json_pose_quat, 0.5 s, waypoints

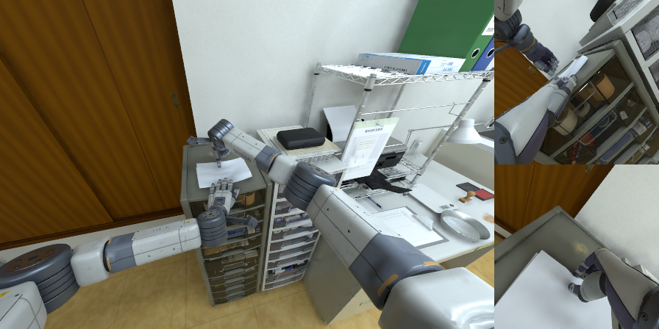R 784 -70 1067, 2 0 -100, 100 -1 2, 2, tips 15 34 124, 16 59 125, 6 44 73, -10 41 65, -22 40 59. L 588 -69 997, 41 -11 -90, -87 23 -43, 30, tips 55 -104 75, 27 -143 97, 4 -154 102, -18 -145 98, -40 -124 84. Base. Head -15 36. Camera 133 -23 1522, 78 -21 -59, -26 -97 0
{"right": {"position": [0.784, -0.070, 1.067], "rotation": [0.009, 0.710, 0.704, 0.005], "gripper": 0.002, "thumb": [0.015, 0.034, 0.124], "index": [0.016, 0.059, 0.125], "middle": [0.006, 0.044, 0.073], "ring": [-0.010, 0.041, 0.065], "little": [-0.022, 0.040, 0.059]}, "left": {"position": [0.588, -0.069, 0.997], "rotation": [0.133, -0.597, 0.771, -0.175], "gripper": 0.030, "thumb": [0.055, -0.104, 0.075], "index": [0.027, -0.143, 0.097], "middle": [0.004, -0.154, 0.102], "ring": [-0.018, -0.145, 0.098], "little": [-0.040, -0.124, 0.084]}, "base": [0.000, 0.000, 0.000], "head": [-0.262, 0.627]}

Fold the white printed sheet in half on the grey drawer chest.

{"right": {"position": [0.792, -0.069, 1.059], "rotation": [0.014, 0.710, 0.704, 0.008], "gripper": 0.007, "thumb": [0.014, 0.031, 0.125], "index": [0.015, 0.063, 0.126], "middle": [0.006, 0.044, 0.074], "ring": [-0.010, 0.041, 0.066], "little": [-0.021, 0.040, 0.060]}, "left": {"position": [0.589, -0.069, 0.991], "rotation": [0.124, -0.598, 0.774, -0.164], "gripper": 0.015, "thumb": [0.056, -0.104, 0.075], "index": [0.026, -0.140, 0.100], "middle": [0.006, -0.148, 0.108], "ring": [-0.017, -0.143, 0.100], "little": [-0.041, -0.125, 0.083]}, "head": [-0.265, 0.626]}
